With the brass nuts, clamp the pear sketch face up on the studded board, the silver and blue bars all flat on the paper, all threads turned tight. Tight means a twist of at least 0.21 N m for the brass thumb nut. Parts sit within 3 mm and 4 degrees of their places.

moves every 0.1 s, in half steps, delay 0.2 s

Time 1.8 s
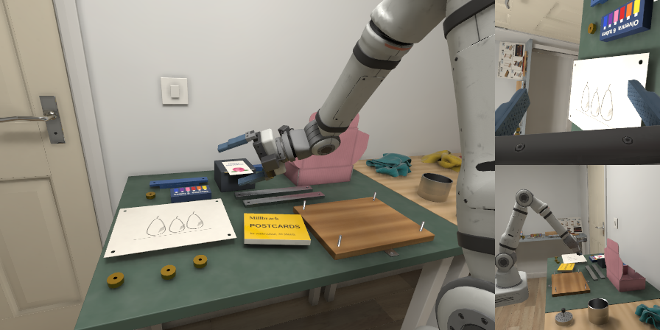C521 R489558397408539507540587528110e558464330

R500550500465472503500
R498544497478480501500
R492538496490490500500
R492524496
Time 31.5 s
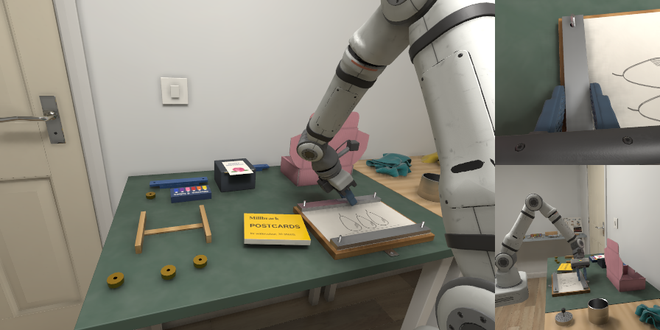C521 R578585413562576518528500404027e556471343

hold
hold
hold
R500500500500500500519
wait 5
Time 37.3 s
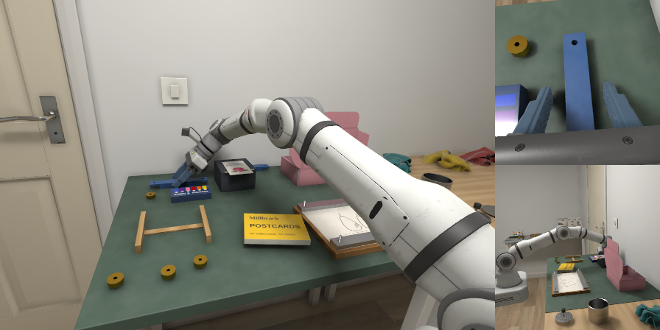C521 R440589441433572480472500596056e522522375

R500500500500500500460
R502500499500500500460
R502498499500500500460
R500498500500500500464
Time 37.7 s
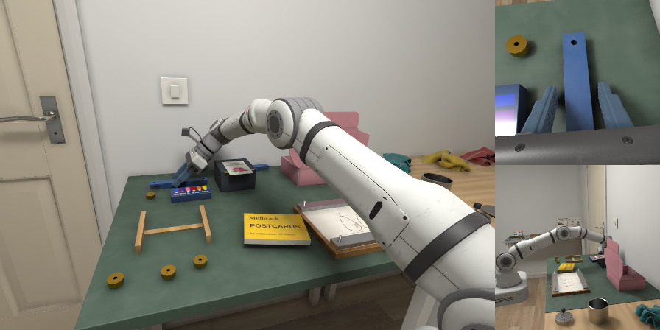C521 R440589441433572480472500596040e522522375

hold
hold
hold
R500480500
R500458497
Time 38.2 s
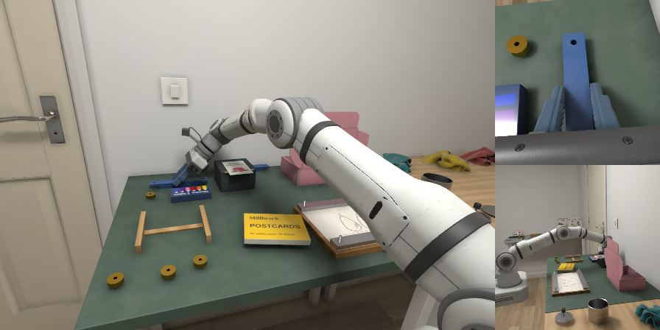C521 R440589441433572480472501596028e523522375

R500434493503504500500
R501422484504510502500
R512416472506516501500
R528418460506522501500
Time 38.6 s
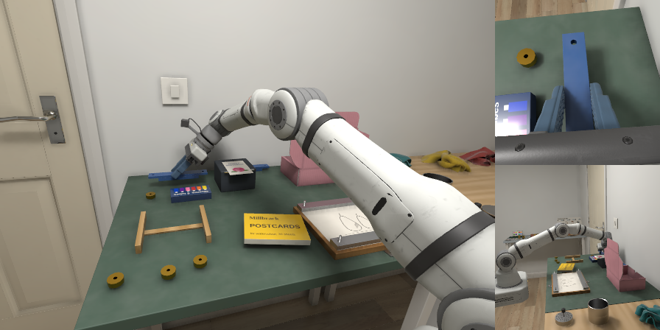C521 R440580440433572482474499596028e523518373

R553432454506526501500
R576452455504528499500
R596470465502526499500
R606482472499522498500
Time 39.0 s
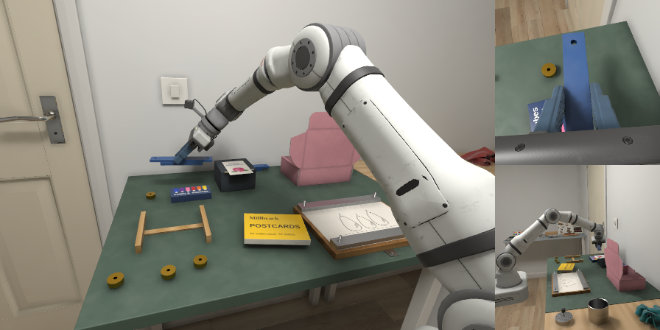C521 R445566433430572495488495599028e530493360

R611492479496520498500
R611496483496520498500
R613498485496522501500
R614500486496522501500
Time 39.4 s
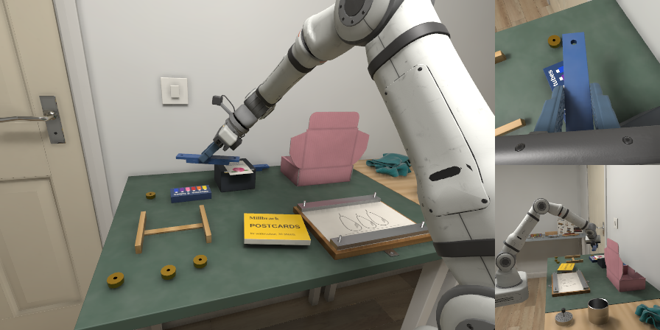C521 R470561426431572508507496600028e542477348

R615500488496522501500
R612502487497524500500
R613502485498526501500
R613502485500526500500
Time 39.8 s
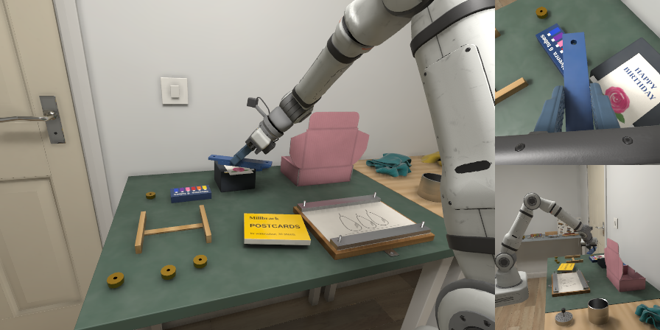C521 R494561423433572518524498597028e553469339

R614504484499526498500
R614506484499528498500
R613508482499528498500
R613510482499528498500
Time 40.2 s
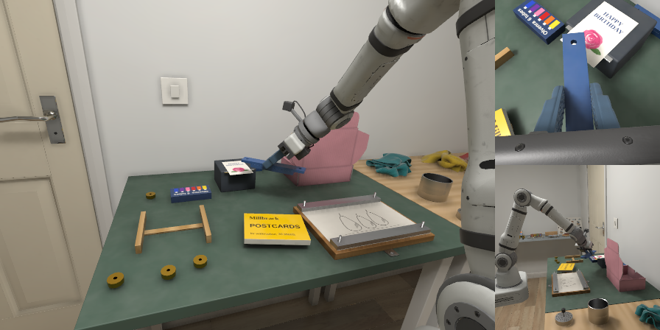C521 R518562419437572530542499591028e563463330

R612512480499528498500
R613512479499528498500
R613512479499528498500
R615512481499530498500
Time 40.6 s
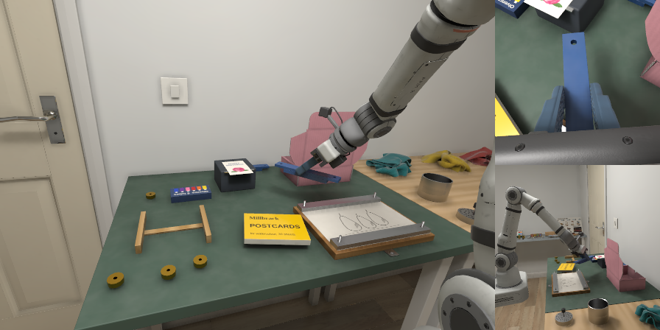C521 R541565415445572542560499580028e569460322

R615512481500530500500
R615510481500532500500
R617510484500534500500
R617510484500536500500
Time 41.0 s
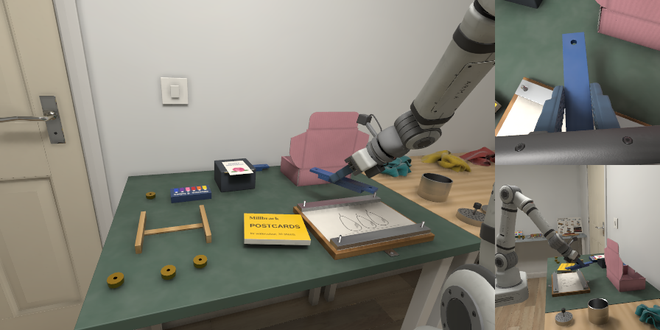C521 R565567410456572553576499565028e574459317

R614512484500536500500
R609512483498534501500
R595514485500530500500
R577518486500526500500
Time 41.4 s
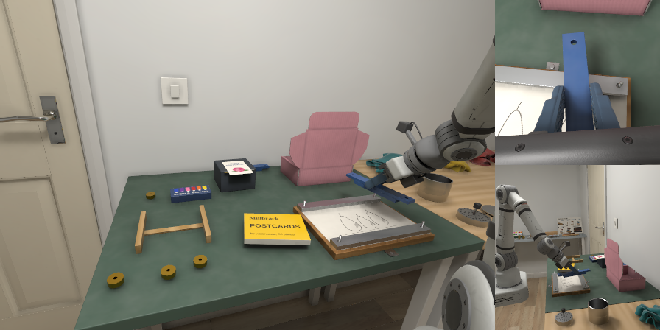C521 R589570406470572563590499543028e579459314

R549522492500518500500
R524526495
R507518500500502500500
R501506502
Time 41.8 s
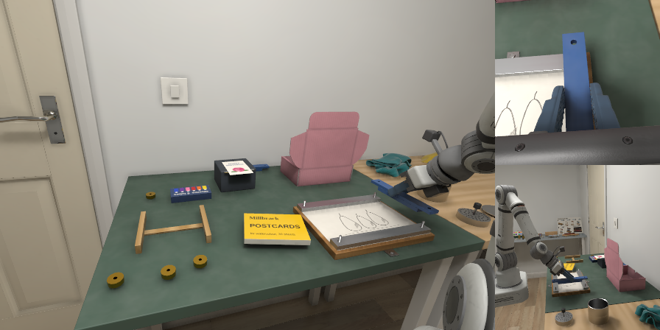C521 R603574403480572567596500528028e583459315

hold
hold
R498500501
R497502502
R495506504
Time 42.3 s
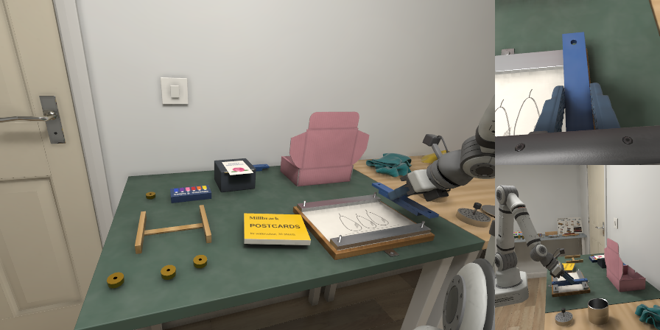C521 R603576404481572567596500528028e584460317

R495508504
R497508502
R498508501
R500510500
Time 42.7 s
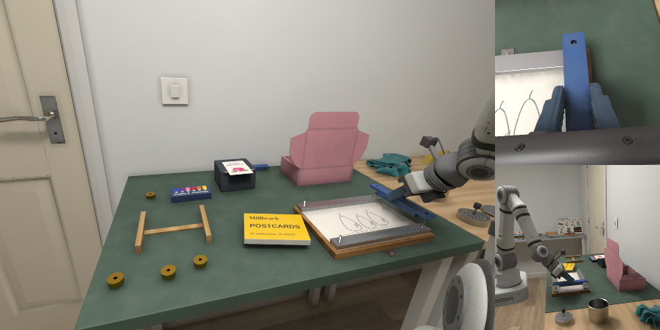C521 R602577404481572567596500528028e585460318

R500510500
R502510499
R502510499
R500510500
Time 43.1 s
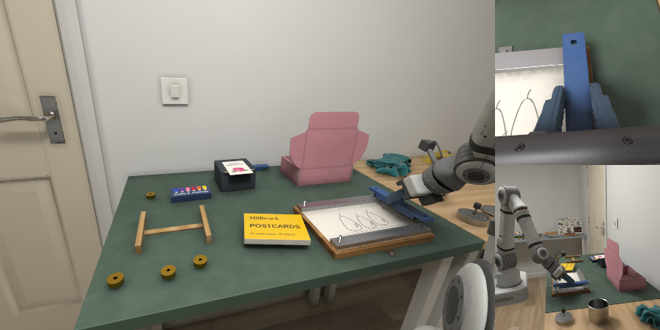C521 R602579405481572567596500528028e586461320

R499510498
R499510498
R500512500
R500512500
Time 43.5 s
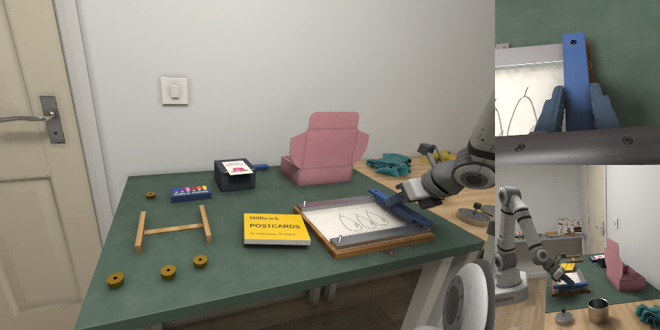C521 R602582404481572567596500528028e587462322

R500510500
R500506500
hold
hold
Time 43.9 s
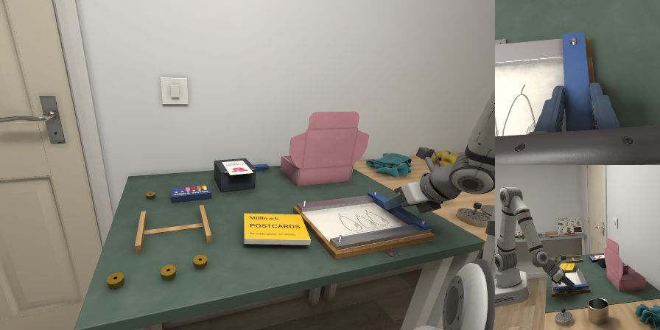C521 R602584404481572567596500528028e588463324

R500502500500500500518
hold
hold
hold
R499496498
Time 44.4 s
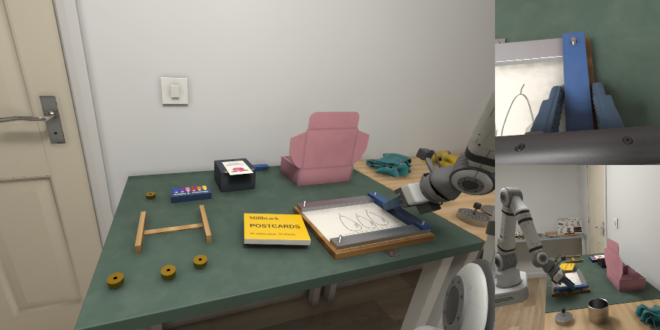C521 R602584405481572567596500528037e589463324

R500480500
R496462501499498498504
R476454505497486492500
R453454510497470485510
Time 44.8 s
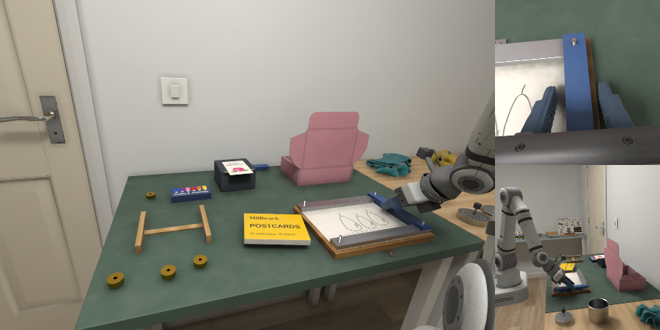C521 R602583404480572567596500528046e588463323

R425462520497452475500
R404470525496440468506
R394474528498436467500
R393472526500436470506
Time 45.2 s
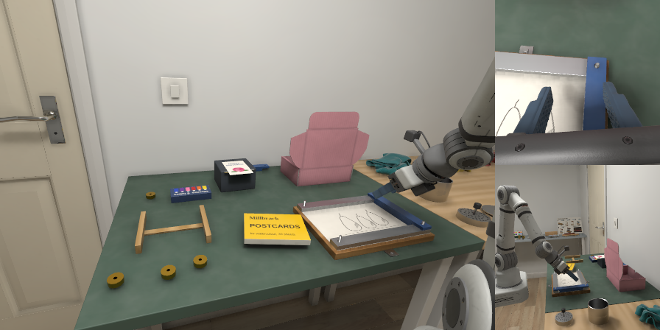C521 R593574406475576560588491547056e581460317

R396472527501440474500
R394472528501444477506
R394474528499448478500
R394476528500450480506
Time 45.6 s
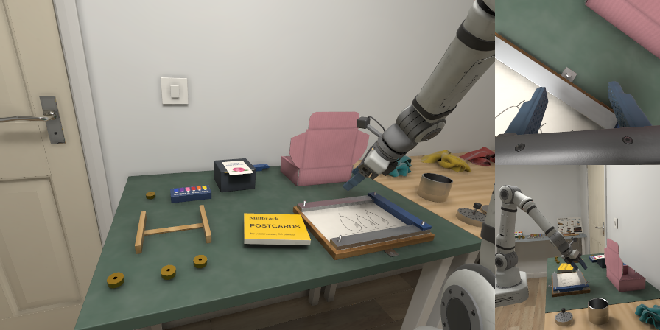C521 R571568412469583547554474580068e574459317

R394478528501454482500
R394478528503456483504
R398478533504458482500
R401480540505458479500
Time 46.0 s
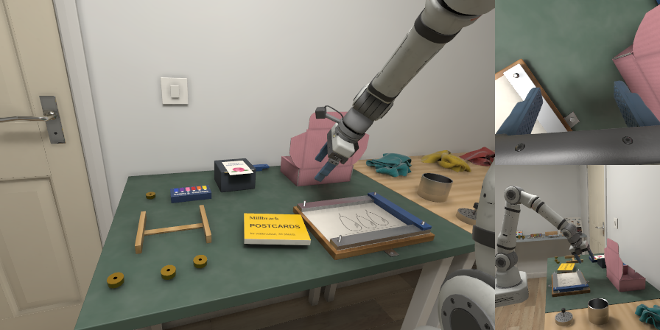C521 R549563418467588535517469593080e568460321

R410478553505460476500
R422474567504462475500
R444476583503468470500
R460482594502476469500
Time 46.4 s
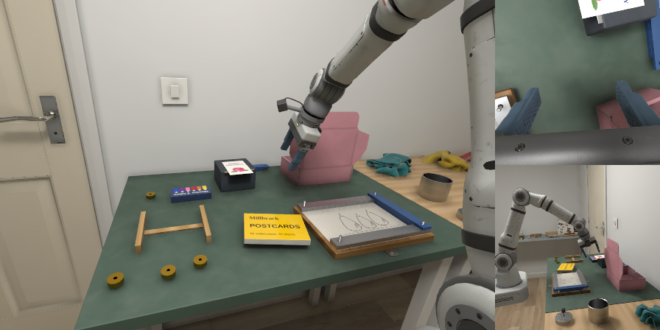C521 R528559427472592528483466593084e561463330

R470494601498486474500
R473508602495498479500
R469532597492508486500
R464552586491514491500
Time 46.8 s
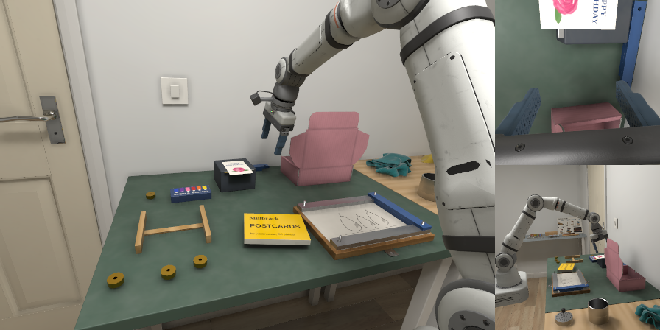C521 R518555446487596524459473587084e552474347

R460566571490516497500
R462572557491516501500
R470568544492514503500
R478560534495508504500
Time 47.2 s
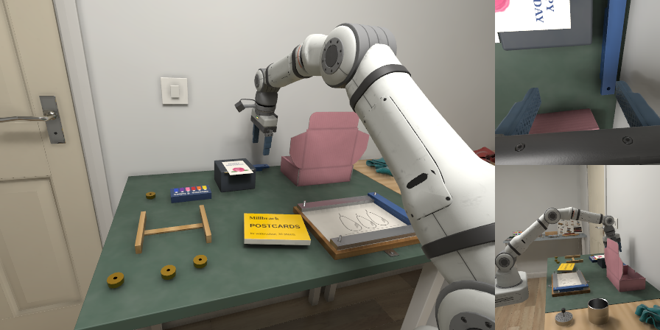C521 R511565464497598517465483592084e543495367

R486546525500504503500
R493534518
R497516510
R500504503500500500500
